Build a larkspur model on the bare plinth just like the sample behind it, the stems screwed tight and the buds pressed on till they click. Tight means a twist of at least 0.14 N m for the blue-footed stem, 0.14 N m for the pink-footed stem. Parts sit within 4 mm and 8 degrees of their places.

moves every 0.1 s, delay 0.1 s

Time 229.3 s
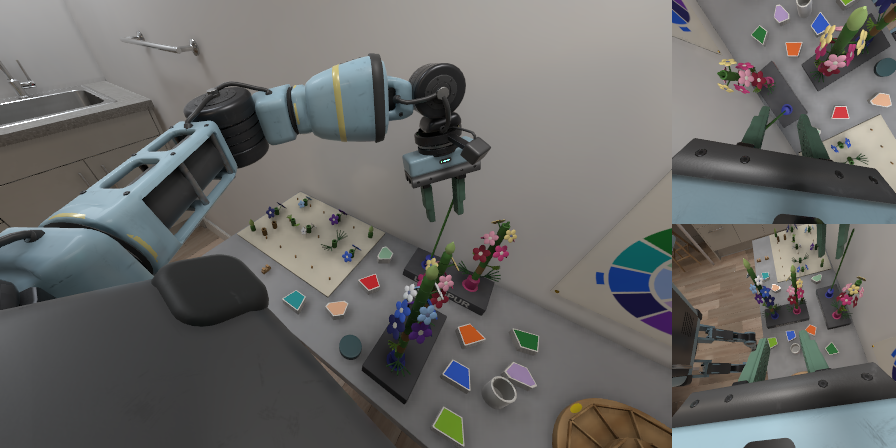C543 R575551275445573540561501580042e618545186 L550581340530593481405527484040e456539346 E544542

L497512498494482497500
L498513499494482496500
L498513500494483496500
L498513500494483497500
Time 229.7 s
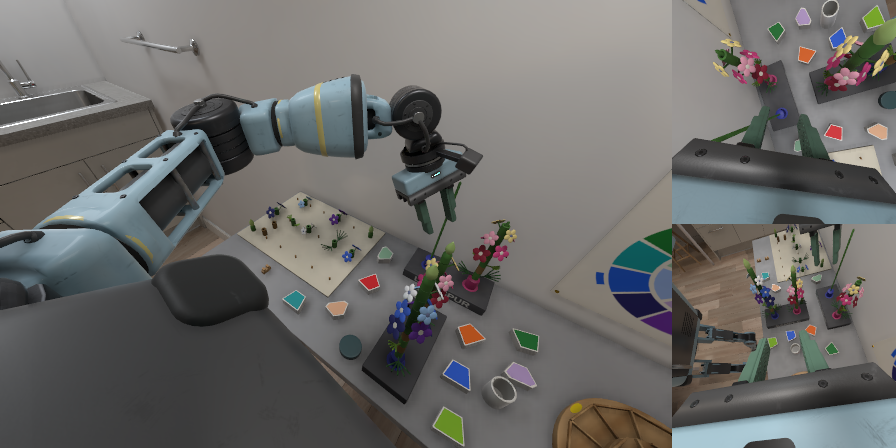C543 R575551275445573541561501580042e618545186 L549586340540590482415530457040e449543346 E544542

L498512501495483497500e486503500
L498513501495483496500
L499513501494482496500
L499515501493482497500
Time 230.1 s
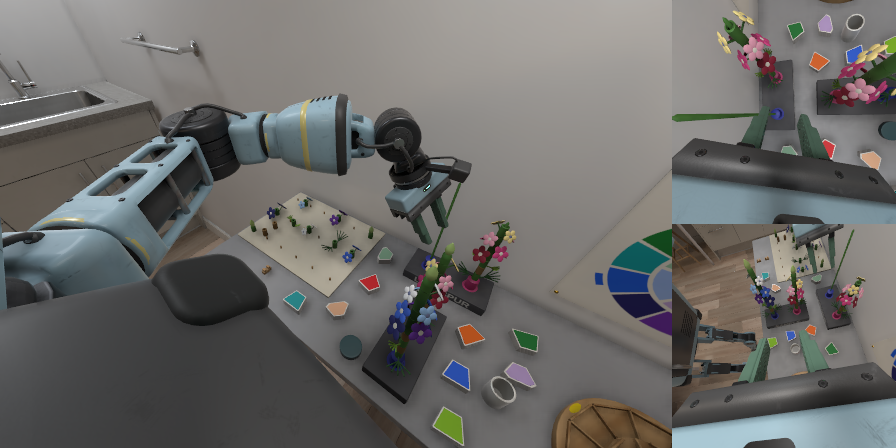C542 R575552276445573541561501580042e618546186 L548593340549586487431529434040e443547347 E544542

L500513502494483497500
L500513503494483496500
L500514503494483496500
L500514503494482497500
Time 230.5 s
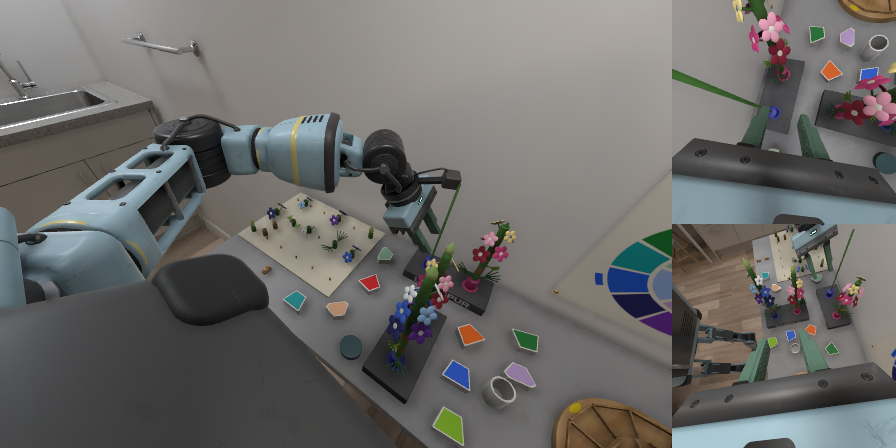C543 R575552276445573540561501580042e618545186 L548598341556583493452525416040e440550346 E544542

L500515503494482497500
L501515504494483496500
L501516504494483496500e497507500
L502516504494482496500
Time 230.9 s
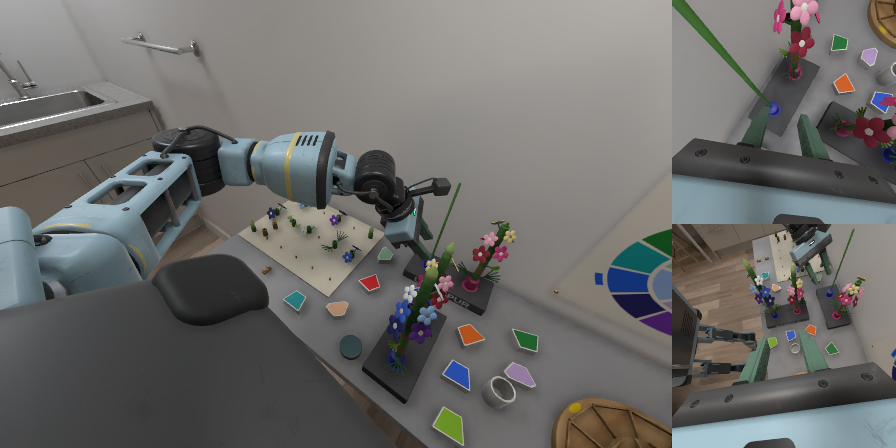C542 R575552276445573541561501580042e618546186 L548605342561579501477519404040e438553346 E544542

L502516504494482496500
L503515504494483496500
L503517505494483497500
L503518505494482497500
